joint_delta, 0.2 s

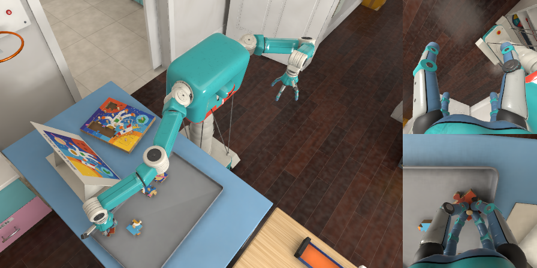R joints 65 70 129 45 -92 -84 120, 172 -839 30, 0 1 -100, -75 66 1, 10, tips 0 -12 123, 11 0 124, 0 11 124, -12 0 124. L joints 81 59 -43 122 -75 110 -7, 368 205 211, 0 0 -100, 0 -100 0, 126, tips 0 73 123, 73 0 123, 0 -73 123, -73 0 123. Torso joints 327. Base. Camera 677 -901 1277, -35 46 -82, 76 65 5

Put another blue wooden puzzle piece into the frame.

R499500501499500500501490t500502499i495500499m500496498r503500499
